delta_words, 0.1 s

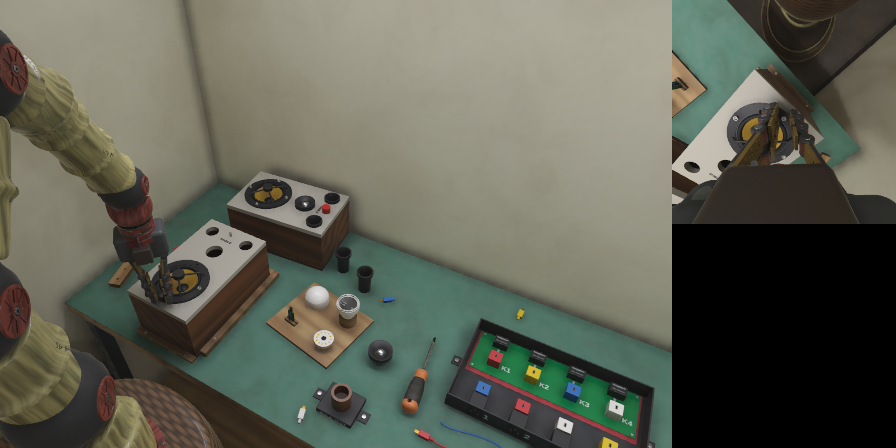R -374 800 713, 0 100 0, -95 0 -31, 17. Base. Camera 954, 0 65 76, 100 0 0

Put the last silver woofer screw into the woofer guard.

R left 2 up 12 away 6 tipaway 5 ccw 7 open 3 B500500500
